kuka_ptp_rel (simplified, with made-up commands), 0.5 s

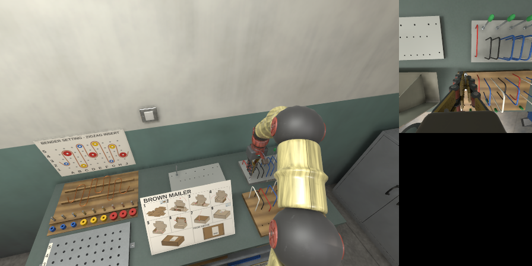R joints 25 29 29 80 0 43 -25, 601 -268 1051, -1 0 -100, 0 -100 0, 4. Torso joints 399. Base. Camera 60 166 1898, 72 -19 -67, -25 -97 0

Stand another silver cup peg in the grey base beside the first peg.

PTP_REL {A1 -8.30, A2 10.86, A3 -4.54, A4 -12.16, A5 0.03, A6 5.76, A7 8.29}
GRIP(0.0)
